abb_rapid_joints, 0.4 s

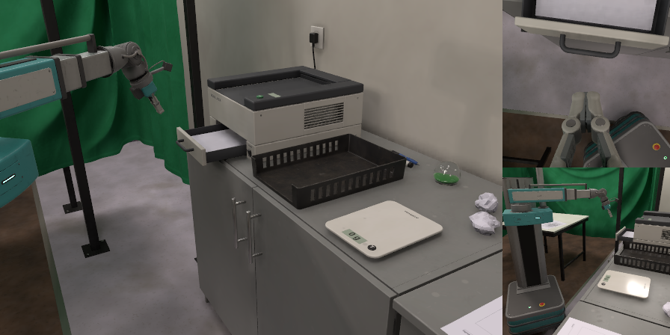R joints -83 56 91 -12 -68 32, 168 688 175, 25 34 -91, 81 -59 0, 0. Torso joints 651. Camera 865 -553 571, -29 87 -40, 95 30 -4
MoveAbsJ [-83.0,55.5,91.0,-12.4,-68.3,31.7], vmax, fine, tool0;
g_MoveTo 0.0;
Set_torso [651.2];

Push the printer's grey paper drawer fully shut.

g_MoveTo 0.3;
Set_torso [602.9];
